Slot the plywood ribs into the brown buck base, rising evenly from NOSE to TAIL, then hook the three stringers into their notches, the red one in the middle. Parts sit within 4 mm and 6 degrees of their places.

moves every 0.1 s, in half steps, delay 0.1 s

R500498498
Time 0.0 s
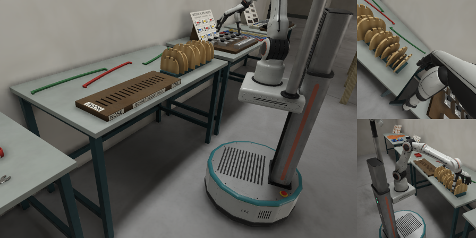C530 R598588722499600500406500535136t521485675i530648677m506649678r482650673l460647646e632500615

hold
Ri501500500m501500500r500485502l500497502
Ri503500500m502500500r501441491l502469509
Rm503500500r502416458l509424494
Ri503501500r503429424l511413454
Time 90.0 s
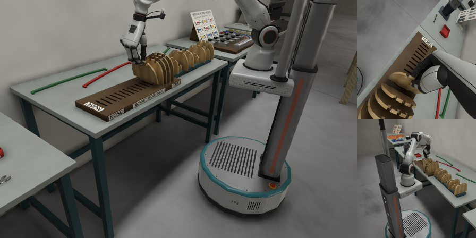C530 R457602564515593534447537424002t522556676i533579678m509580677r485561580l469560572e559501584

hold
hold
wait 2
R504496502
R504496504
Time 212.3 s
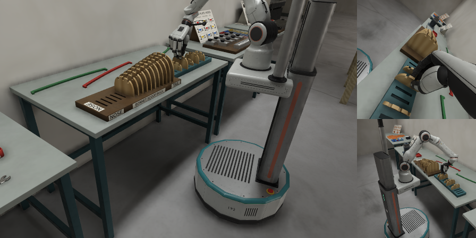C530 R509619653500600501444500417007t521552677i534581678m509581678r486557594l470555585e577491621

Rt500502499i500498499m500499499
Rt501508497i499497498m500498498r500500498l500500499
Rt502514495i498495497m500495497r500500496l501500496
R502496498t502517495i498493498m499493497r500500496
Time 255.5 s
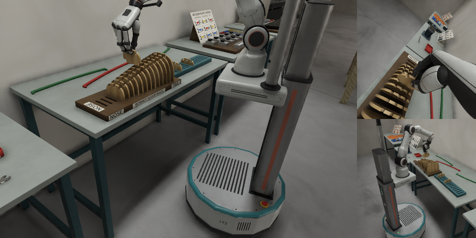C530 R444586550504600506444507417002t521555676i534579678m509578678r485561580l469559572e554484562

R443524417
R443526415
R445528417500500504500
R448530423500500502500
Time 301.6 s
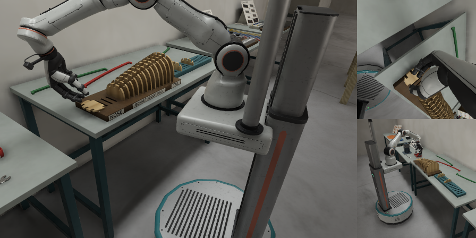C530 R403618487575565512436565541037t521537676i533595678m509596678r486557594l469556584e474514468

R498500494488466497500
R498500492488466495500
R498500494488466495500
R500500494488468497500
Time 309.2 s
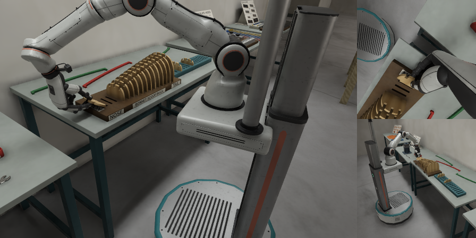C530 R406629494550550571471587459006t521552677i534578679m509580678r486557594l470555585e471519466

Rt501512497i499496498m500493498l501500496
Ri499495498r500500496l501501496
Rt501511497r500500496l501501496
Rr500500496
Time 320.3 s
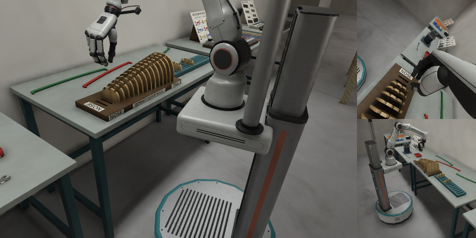C530 R425589519500600505449504414019t521546677i534586678m509586678r486558594l470555585e514484492

B498481500
B497472500
B496462500
B495454499
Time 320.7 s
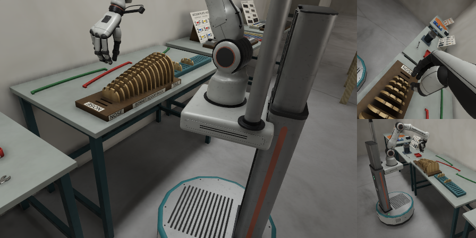C530 R429589528500600505449505414019t521546677i534586678m509587678r486558594l470555585e518484498

B495448499
B495442500
B494439500
B493434499
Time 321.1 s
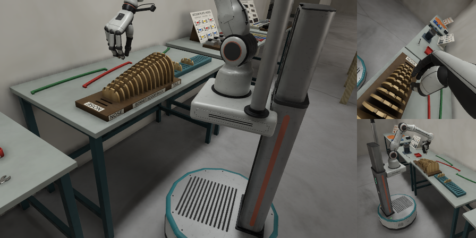C530 R441589552500600505449504414019t521546677i534586678m509587678r486558594l470555585e531484525

B493432499
B493434500
B494435500
B494437499
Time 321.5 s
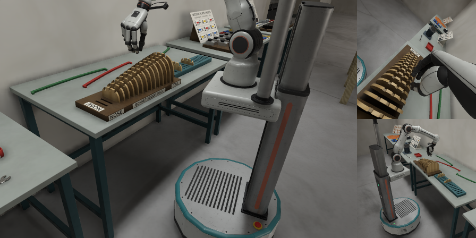C530 R453589576500600505448504414019t521546677i534586678m509587678r486558594l470555585e541484545

B494441499
B494447500
B495454500
B496463499
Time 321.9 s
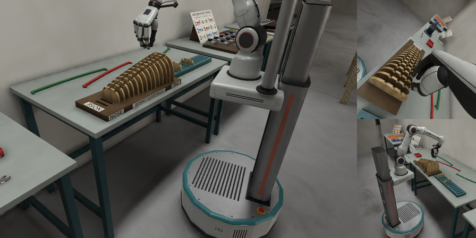C530 R465589599500600505448504414019t521546677i534586678m509587678r486558594l470555585e553484569

B497471499
B498481500
B499490500
hold
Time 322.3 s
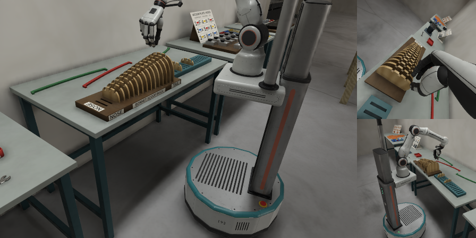C530 R470589610500600504448504415019t521546677i534586678m509587678r486558594l470555585e559484581

hold
hold
hold
R504498502
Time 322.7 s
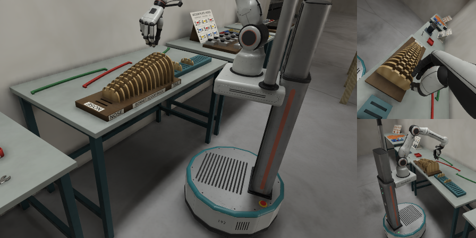C530 R470589609500600505448504415019t521546677i534586678m509587678r486558594l470555585e560484581

R513496509
R523498519
R534512532498502500500
R544528542
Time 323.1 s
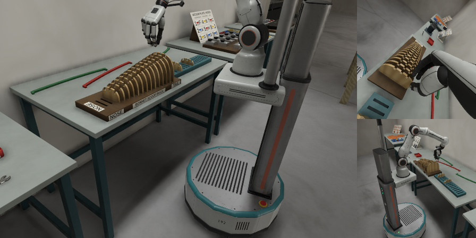C530 R473589613500600505448504415019t521546677i534586678m509587678r486558594l470555585e561483582

R555540551496504498500
R561548559
R563550561498502498500
R563552561498504498500
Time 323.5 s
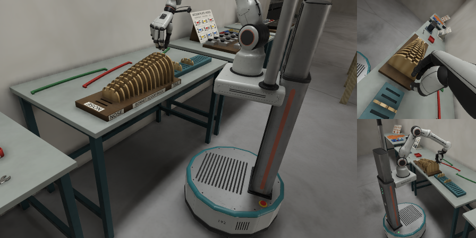C530 R485599625500600502446502416019t521546677i534586678m509587678r486558594l470555585e562485588

R561554559498504498500
R557554553498502498500
R549552545
R536546534500502498500
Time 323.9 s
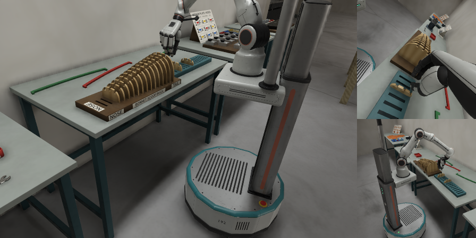C530 R498612638501600499444500417019t521546677i534586678m509587678r486558594l470555585e563491600

R521538519
R508528506
R502514500
R502504498
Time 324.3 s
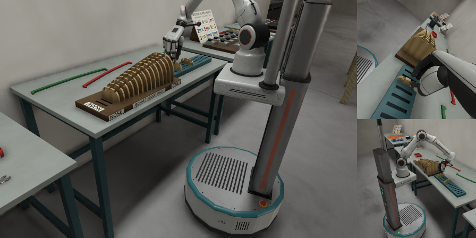C530 R501619641502600499443500418019t521546677i534586678m509587678r486558594l470555585e562494604

hold
hold
hold
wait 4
R502512496500500502500
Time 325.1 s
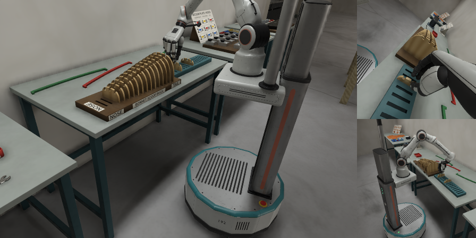C530 R501620641502600499443500418019t521546677i534586678m509587678r486558594l470555585e562494604

R502526494500498504500t500503500i500498500m500497500
R502530496t500505500i500496500m500495500
R502524498i500496500m500495500
Rt500505500i500495500m500495500
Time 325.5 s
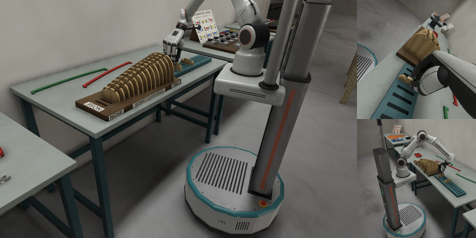C530 R501624641500600499444499417014t521549677i534584678m509584678r486558594l470555585e561496605

R502502498t500504500i500495500m500495500
Rt500504500i500495500m500495500
Rt500499500i500495500m500499500
Rt500506498i499498499m500498498r500500499
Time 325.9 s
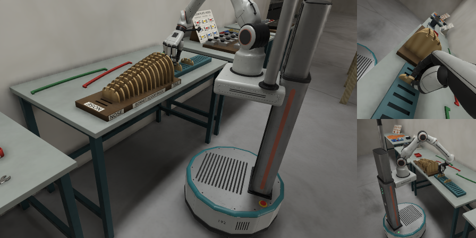C530 R501626640500600499444499417005t521552677i534579678m509579679r486558594l470555585e560496606

Rt501512496i499497498m499496497r500500496l501501497
Rt502518494i499495497m499494496l501501496
R500494500t502515495m499493497r500500496
R500490500r500500496l501501496
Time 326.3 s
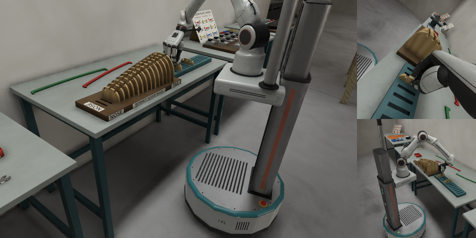C530 R501626640500600499444499417003t521554676i534579678m509578677r486558590l470556582e560496606

R502486498i498493498r500500496
R502484498r500501496l500501497
R502480498r500501496l500501497
R502478498
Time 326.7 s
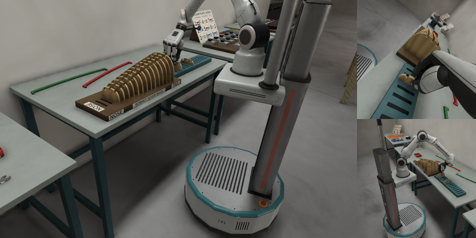C530 R501624641500600499444499417003t521555676i534578678m508578678r486558586l470557578e561495605

R502478498r499501496l500501497
R500480500
R500486500r499501497l500501497
R502490498
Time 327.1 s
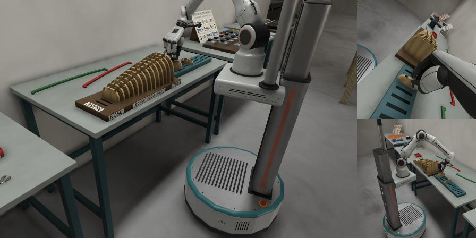C530 R501619641500600499444499417002t522555676i533578678m508578677r486559582l469558574e562494603

Rr500502498
hold
hold
R500498498498500500500
R498498494496500502500
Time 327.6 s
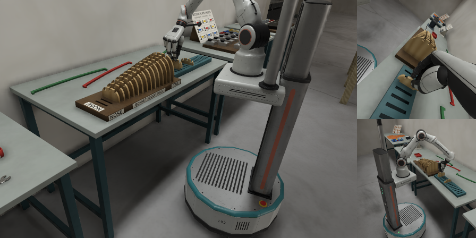C530 R501618640500600499444499417002t522555676i533578678m508578677r486560579l469559572e562493603

R496496492496498502500
R495496490496498502500
R495498490496500504500t500513496
R497500490496500504500
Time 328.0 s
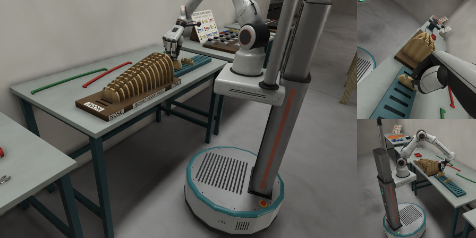C530 R500618639499600496445496417002t522555676i533578678m508578677r486561579l469559572e562494603

R498502492496498502500
R500502496
R502502498
R502502498
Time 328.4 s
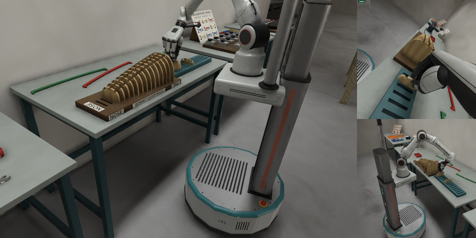C530 R499619638497600494446493416002t521555676i533578678m508578678r486561579l469559572e561495604

R502502498
R502502500
R502502500
hold
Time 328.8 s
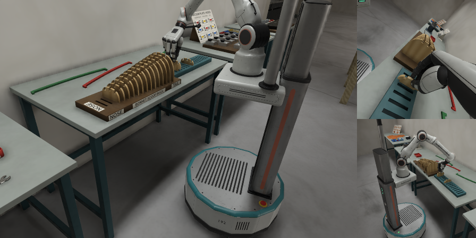C530 R499619638497600494446493416002t521555676i533578678m508578678r486561579l469559572e561495605

R500500498
R500502498
R502498498
hold
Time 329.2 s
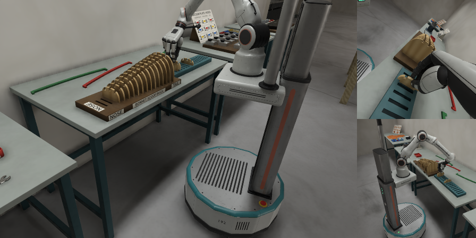C530 R499620638497600494446493416002t521555676i533578678m508578678r486561579l469559572e561495605

hold
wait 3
Rt500512496i499493497m500495498
Rt500506498i499497499m500497499
Rt500499500i500501500m499500500
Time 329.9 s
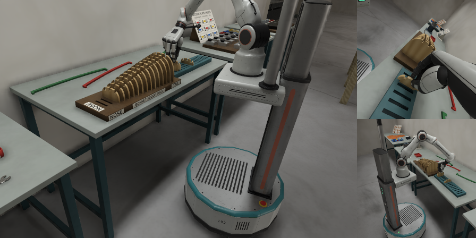C530 R499620638497600494446493416002t521555676i533578678m508578678r486561579l469559572e561495605

Rm500501500
Rt500499500i500502500m500502500
Rt500498500i500502500m500502500
Rt500497500i500503500m500503500
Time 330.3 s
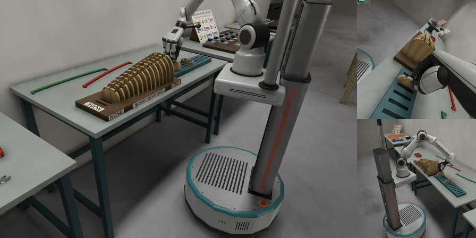C530 R499620638497600494446493416006t521553676i533580678m508580678r486561579l469559572e561495605

hold
Ri500502500m500502500r500498503l500499502
Rt500499500m500502500r500497509l501497508
Ri500501500r500499507l500499506
